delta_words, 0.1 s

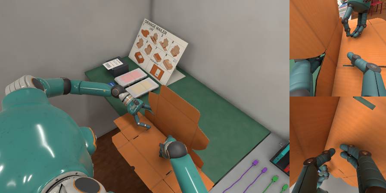R 115 813 497, -5 81 58, -32 54 -78, 11, tips 0 -15 146, 12 13 147, -12 14 147. L 55 787 624, 77 38 -52, -64 33 -70, 48, tips 0 33 146, 12 -33 147, -12 -32 146. Base. Camera 840, 2 70 71, 100 -2 0

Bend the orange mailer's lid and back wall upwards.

R down 10 near 3 tipleft 1 open 14t500500500i500527505m500501500 L right 14 up 6 away 11 tipnear 10 tipleft 13 close 3t500500500i500508498m500500500 B500500500
